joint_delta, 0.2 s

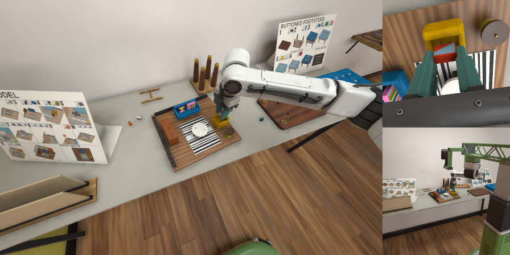R joints 61 73 -98 115 71 -90 -42, 806 -79 103, 0 0 -100, -99 -11 0, 29. Torso joints 411. Base. Head -20 57. Camera 508 171 558, 51 -18 -84, -34 -94 0

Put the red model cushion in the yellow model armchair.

R503496496499493505497490 B500500500
